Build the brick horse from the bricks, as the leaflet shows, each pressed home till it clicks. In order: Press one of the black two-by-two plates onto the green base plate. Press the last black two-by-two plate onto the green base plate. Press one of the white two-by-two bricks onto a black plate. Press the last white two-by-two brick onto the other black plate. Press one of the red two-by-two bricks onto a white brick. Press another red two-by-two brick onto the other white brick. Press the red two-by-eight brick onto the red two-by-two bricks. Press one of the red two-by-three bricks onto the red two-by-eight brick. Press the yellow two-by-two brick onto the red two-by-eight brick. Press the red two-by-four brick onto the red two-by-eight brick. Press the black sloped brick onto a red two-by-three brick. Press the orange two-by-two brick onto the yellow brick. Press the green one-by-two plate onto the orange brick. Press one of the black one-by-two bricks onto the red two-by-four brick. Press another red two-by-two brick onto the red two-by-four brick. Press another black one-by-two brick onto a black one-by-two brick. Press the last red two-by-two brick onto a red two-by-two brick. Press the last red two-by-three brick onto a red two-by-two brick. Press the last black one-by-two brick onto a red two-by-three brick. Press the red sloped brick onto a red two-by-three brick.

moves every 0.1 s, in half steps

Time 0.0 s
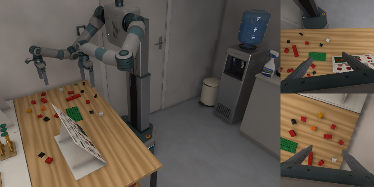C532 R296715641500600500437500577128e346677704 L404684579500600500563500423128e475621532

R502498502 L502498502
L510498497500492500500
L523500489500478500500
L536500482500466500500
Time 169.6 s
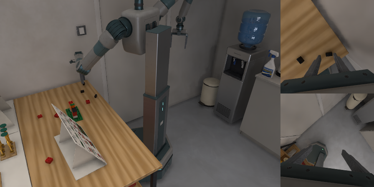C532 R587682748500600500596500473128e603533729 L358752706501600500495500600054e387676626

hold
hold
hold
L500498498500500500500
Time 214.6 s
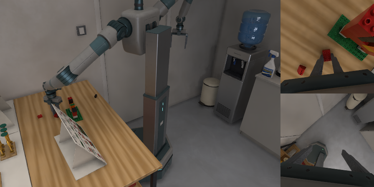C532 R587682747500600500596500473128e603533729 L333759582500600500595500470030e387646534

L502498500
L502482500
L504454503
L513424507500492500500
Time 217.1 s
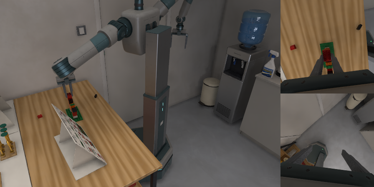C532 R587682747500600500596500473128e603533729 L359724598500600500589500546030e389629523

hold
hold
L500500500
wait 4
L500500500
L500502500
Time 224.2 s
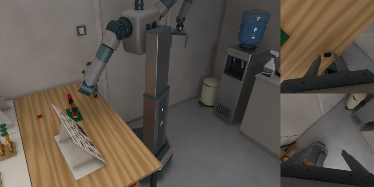C532 R588682748500600500596500473128e603533729 L397752651500600500513500599054e404686567

L502500500
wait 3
L500500498
hold
hold
L500518496
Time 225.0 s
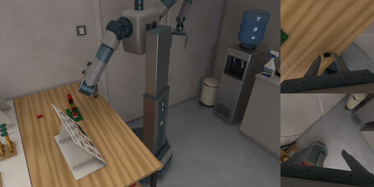C532 R588682748500600500596500473128e603533729 L397753651500600500513500599054e404686567

L500532496
L502536496
L500526498
L500514498
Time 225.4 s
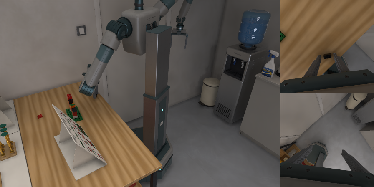C532 R588682748500600500596500473128e603533729 L397758651500600500513500599054e406687567

hold
hold
hold
L500500498500500500460
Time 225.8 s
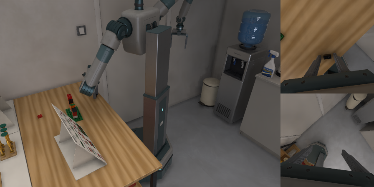C532 R588682748500600500596500473128e603533729 L397759651500600500513500599054e406687567

L500500498500500500460
L500500498500500500466
hold
L500494498
L498472496
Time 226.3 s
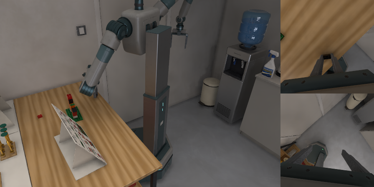C532 R588682748500600500596500473128e603533729 L397759651500600500513500599030e406687567

L495446491500502500500
L483428472502510500500
L470422451500520500500
L457424429500532500500
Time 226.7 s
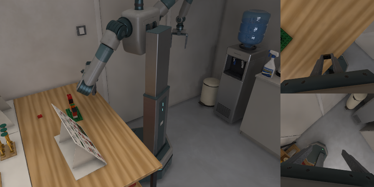C532 R588682748500600500596500473128e603533729 L395750648500600500516500599030e402682562

L450426417500540500500
L445428410500546498500
L443430410500548498500
L443434410500548498500
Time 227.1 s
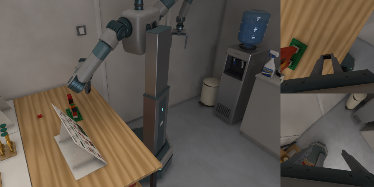C532 R587682748500600500596500473128e603533729 L387738635499600501538500592030e393667549

L445436410500548500500
L445438410500548500500
L445440410500548500500
L445444410500548500500
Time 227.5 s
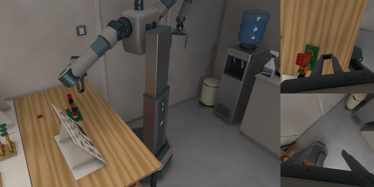C532 R587682748500600500596500473128e603533729 L377727620500600501563500578030e389649535

L443448410500546500500
L443454410500546500500
L445462414500544500500
L453474423500534500500
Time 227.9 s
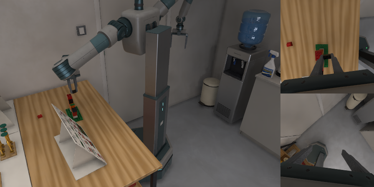C532 R587682747500600500596500473128e603533729 L366718603500600501583500555030e388630524

L460488438500524500500
L475500461
L488510481
hold
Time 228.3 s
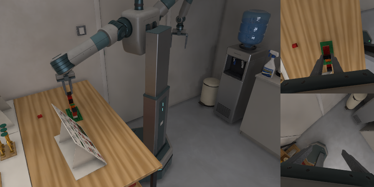C532 R587682747500600500596500473128e603533729 L361717595500600501589499546030e389622521

L500506498
hold
hold
L502498500
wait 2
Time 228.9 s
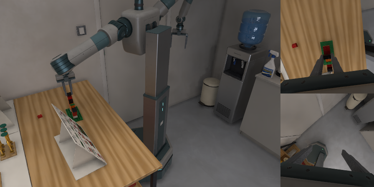C532 R587682747500600500596500473128e603533729 L360718595500600501589500546030e390622521

hold
L502498502
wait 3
L500502504
L501506506
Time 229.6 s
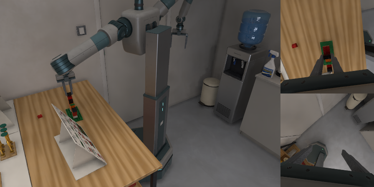C532 R587682747500600500596500473128e603533729 L361718596500600501589500546030e390623521

L500506504498500500500
L500504502
hold
L502500500
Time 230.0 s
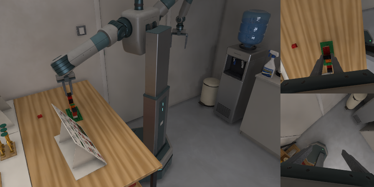C532 R587682747500600500596500473128e603533729 L360719596500600500589500546030e389624522

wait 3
L502502498
L502506496
L502508496
L502508498
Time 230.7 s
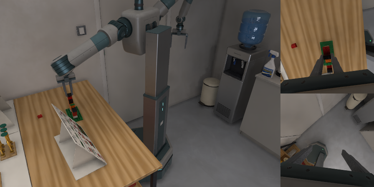C532 R587682747500600500596500473128e603533729 L361720596500600500589500546030e389625521

L502508500
L500508500
L502510500
L502514500
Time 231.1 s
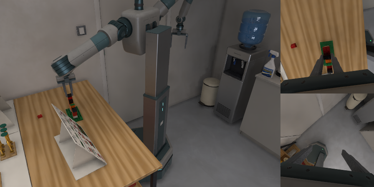C532 R587682747500600500596500473128e603533729 L361721596500600500589500546030e390625522

hold
hold
L502504500
L500500500
hold
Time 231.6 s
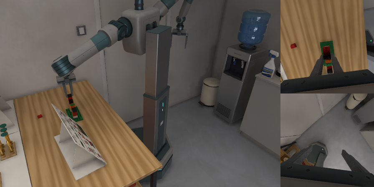C532 R588682747500600500596500473128e603533729 L361722596500600500589500546030e390626522

hold
hold
L502500500
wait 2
L502500500500500500514
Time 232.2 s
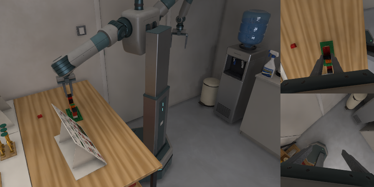C532 R587682747500600500596500473128e603533729 L361722596500600500589500546030e390625522

L502500500500500500513
hold
L500498500
L500484500
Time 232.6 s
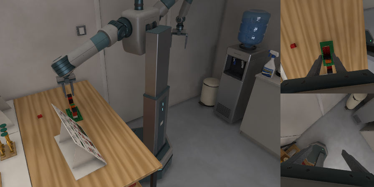C532 R587682747500600500596500473128e603533729 L361722596500600500589500546043e390626522

L498462500
L488448497
L471450491500498500500
L446470484500496500500
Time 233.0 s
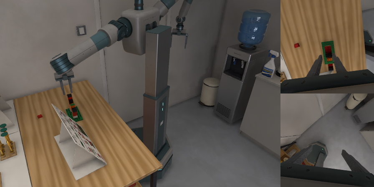C532 R587682747500600500596500473128e603533729 L359715595500600500588500547043e389622521

L419496477500492500500
L402526473500490500511
L396550472500490500500
L396566472500490502500
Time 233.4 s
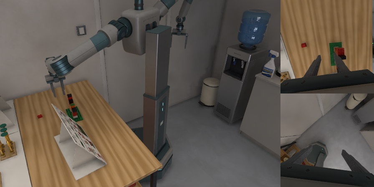C532 R587682747500600500596500473128e603533729 L341719591501600500586500551054e387626524

L398576474500490502500
L400580474500490502500
L400580474500490502500
L402580473498490502500
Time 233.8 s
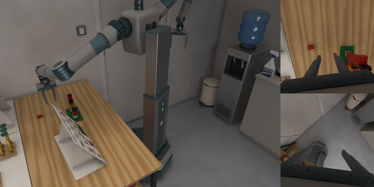C532 R587682747500600500596500473128e603533729 L326731587501600501583499556054e385637532

L402580471498490502500
L402580473498490502500
L404578473498490504500
L417570478
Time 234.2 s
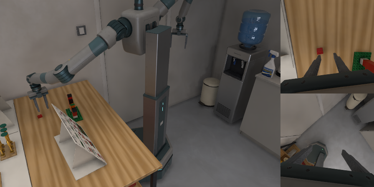C532 R587681747500600500596500473128e603533729 L308746583501600501579499561054e379648545

L433556482498496504500
L456538487
L475518491
L491506495
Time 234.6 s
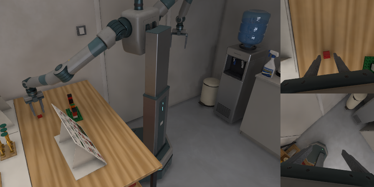C532 R587682748500600500596500473128e603533729 L300752581500600501578499562054e375653557

hold
hold
hold
L502516498498498500500
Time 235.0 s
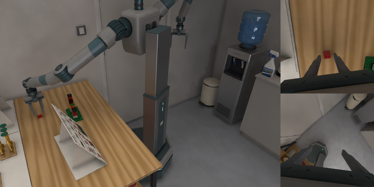C532 R587682747500600500596500473128e603533729 L300753581500600500578500562054e375653557

L502530498
L502534498
L502524498
L502514498500500500500
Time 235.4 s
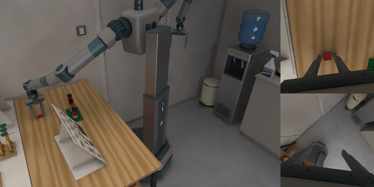C532 R587682748500600500596500473128e603533729 L300758581500600500578500563054e375655561

hold
hold
hold
hold
L502496500500500500460
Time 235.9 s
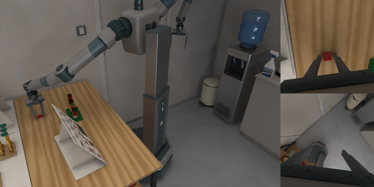C532 R587682747500600500596500473128e603533729 L300759580500600500578500563054e375656561

L502496500500500500460
L502498500500500500460
L502498500500500500490
L502484502500500500490
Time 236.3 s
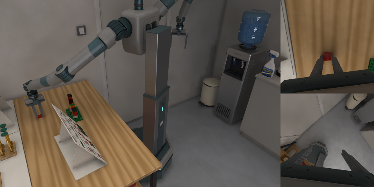C532 R587682747500600500596500473128e603533729 L300758580500600500578500563030e375656561

L506458501500500500490
L519432506
L544418515500504500500
L570412526502506500500
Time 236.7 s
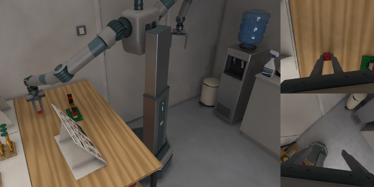C532 R587682747500600500596500473128e603533729 L304748582499600499578501562030e377651553

L591412534502510500500
L601414536502510498500
L605416540502510496500
L606418542502512496500
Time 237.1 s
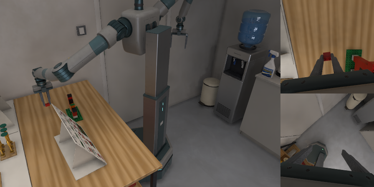C532 R587682747500600500596500473128e603533729 L318736587499600499581502558030e382642537

L608420542502512498500
L610424541502512498500
L614428543502512498500
L614432543500512498500
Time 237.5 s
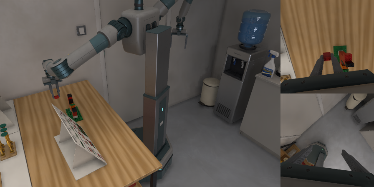C532 R587682747500600500596500473128e603533729 L338721595499600500586501552030e385632528

L614436543500512498500
L603448540500510496500
L587466534
L561486523502504498500
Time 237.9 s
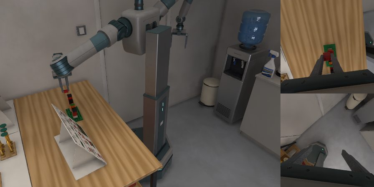C532 R587682747500600500596500473128e603533729 L355714601499600499588501547030e387627525

L536502512
L515508506
hold
hold
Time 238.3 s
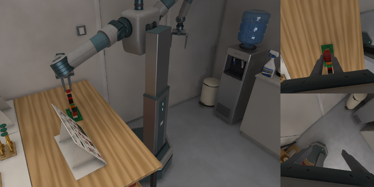C532 R587682747500600500596500473128e603533729 L357715602500600500589500546030e387628525

hold
hold
L502510498
L504522498
L503530496
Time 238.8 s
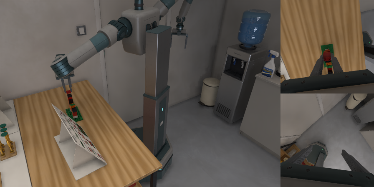C532 R587682747500600500596500473128e603533729 L358717602500600500589500546030e387628525

L503528494
L503520496
hold
L502504500
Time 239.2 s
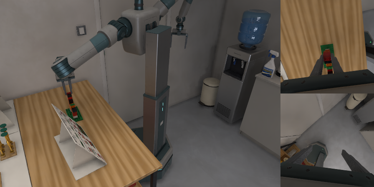C532 R587682747500600500596500473128e603533729 L358720601500600500589500546030e388630525

hold
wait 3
L502498498
hold
L502500498
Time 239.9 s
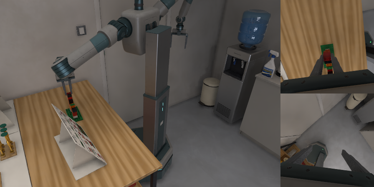C532 R587682747500600500596500473128e603533729 L358720601500600500589500546030e388630525

L502504500
L502506500
L502508500
L502516500
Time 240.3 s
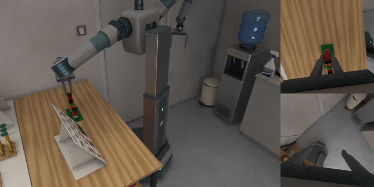C532 R587682747500600500596500473128e603533729 L358721601500600500589500546030e388630525

L502522500
L502522500500500498500
hold
L502510498
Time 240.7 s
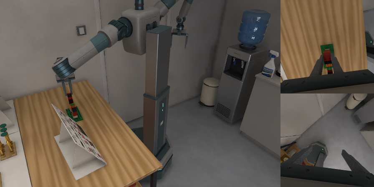C532 R588682748499600500596501473128e603533729 L358722601500600500589500546030e388631525

L502502498
hold
hold
L502502500
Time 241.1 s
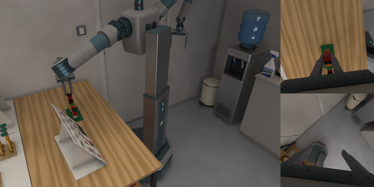C532 R587682747500600500596500473128e603533729 L358722601500600500589500546030e388630525

hold
hold
L500498500500500500500
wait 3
L502498500500500500515
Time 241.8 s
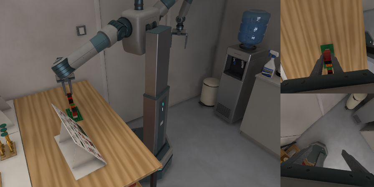C532 R587682747500600500596500473128e603533729 L358722601500600500589500546030e388630525

L502498500500500500513
hold
hold
L502490500
L502464500
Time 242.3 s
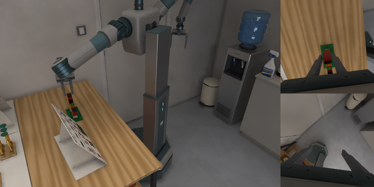C532 R587682747500600500596500473128e603533729 L358721601500600500589500546043e388630525

L510436499
L528418501
L554414500
L581420500
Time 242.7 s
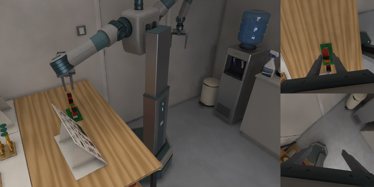C532 R587682747500600500596500473128e603533729 L362710601499600500589500546043e388623522

L595434501500500498540
L589452500500500498540
L568468500500500498540
L540482499500500498517
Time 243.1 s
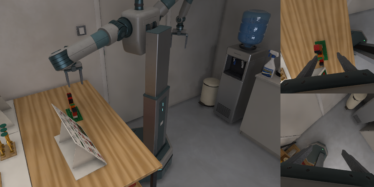C532 R588682747500600500596500473128e603533729 L375701601499600500589500546083e389615519

hold
hold
hold
hold
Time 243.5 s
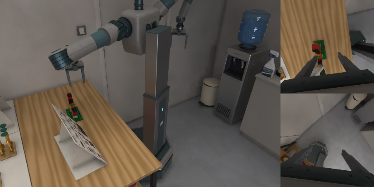C532 R587682747500600500596500473128e603533729 L378699601500600500589500546090e389614519

hold
hold
hold
hold
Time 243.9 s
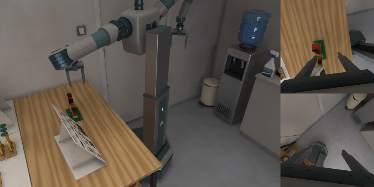C532 R587682747500600500596500473128e603533729 L378699601500600500589500546090e389614519

hold
hold
hold
hold
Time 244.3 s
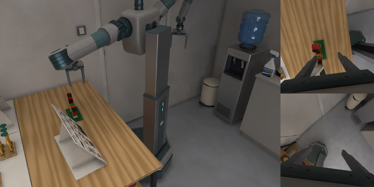C532 R587682747500600500596500473128e603533729 L378699601500600500589500546090e389614519

done
